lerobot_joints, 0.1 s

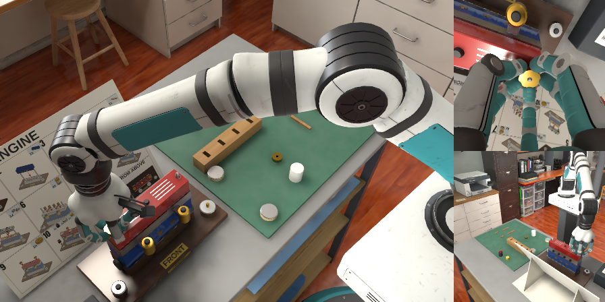R joints -47 44 74 0 62 -17, 506 476 185, 0 0 -100, 45 89 0, 21, tips 0 -19 147, 17 -9 147, 14 13 147, -11 15 146, -18 -3 146. Torso joints 757. Base. Camera 43 588 951, 47 -41 -78, -65 -76 1
{"j1.pos": -46.8, "j2.pos": 44.0, "j3.pos": 73.7, "j4.pos": 0.2, "j5.pos": 62.3, "j6.pos": -16.8, "grip.pos": 14, "thumb_x.pos": 0.0, "thumb_y.pos": -18.5, "thumb_z.pos": 146.9, "index_x.pos": 17.3, "index_y.pos": -9.1, "index_z.pos": 146.5, "middle_x.pos": 13.5, "middle_y.pos": 13.2, "middle_z.pos": 146.6, "ring_x.pos": -11.1, "ring_y.pos": 15.0, "ring_z.pos": 146.2, "little_x.pos": -18.1, "little_y.pos": -3.3, "little_z.pos": 146.3, "t1.pos": 757.3, "forward.pos": 0.0, "left.pos": 0.0, "turn_left.pos": 0.0}

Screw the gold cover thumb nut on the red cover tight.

{"j1.pos": -46.8, "j2.pos": 43.9, "j3.pos": 73.6, "j4.pos": 0.1, "j5.pos": 62.3, "j6.pos": -16.3, "grip.pos": 14, "thumb_x.pos": 0.0, "thumb_y.pos": -19.1, "thumb_z.pos": 146.5, "index_x.pos": 17.1, "index_y.pos": -9.3, "index_z.pos": 146.3, "middle_x.pos": 13.9, "middle_y.pos": 13.3, "middle_z.pos": 146.4, "ring_x.pos": -11.0, "ring_y.pos": 15.8, "ring_z.pos": 146.1, "little_x.pos": -18.8, "little_y.pos": -3.6, "little_z.pos": 146.2, "t1.pos": 757.4, "forward.pos": 0.0, "left.pos": 0.0, "turn_left.pos": 0.0}
